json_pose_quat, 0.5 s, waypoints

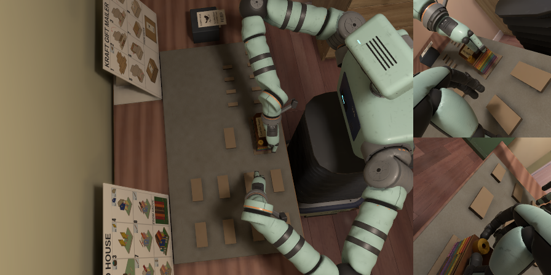R 345 25 69, -1 -11 -99, 11 99 -11, 12, tips 13 22 91, 15 55 92, 6 38 53. L 424 202 114, 0 0 -100, 20 98 0, 71, tips 13 2 104, 18 -81 105, 3 -81 105. Base. Camera 561 431 1248, 1 -36 -93, -99 11 -5
{"right": {"position": [0.345, 0.025, 0.069], "rotation": [0.002, -0.056, -0.997, 0.054], "gripper": 0.012, "thumb": [0.013, 0.022, 0.091], "index": [0.015, 0.055, 0.092], "middle": [0.006, 0.038, 0.053]}, "left": {"position": [0.424, 0.202, 0.114], "rotation": [0.000, -0.100, -0.995, 0.001], "gripper": 0.071, "thumb": [0.013, 0.002, 0.104], "index": [0.018, -0.081, 0.105], "middle": [0.003, -0.081, 0.105]}, "base": [0.000, 0.000, 0.000]}

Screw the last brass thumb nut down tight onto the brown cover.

{"right": {"position": [0.347, 0.027, 0.070], "rotation": [-0.021, 0.450, -0.891, 0.046], "gripper": 0.010, "thumb": [0.014, 0.023, 0.091], "index": [0.014, 0.056, 0.092], "middle": [0.006, 0.037, 0.061]}, "left": {"thumb": [0.013, 0.003, 0.104]}}
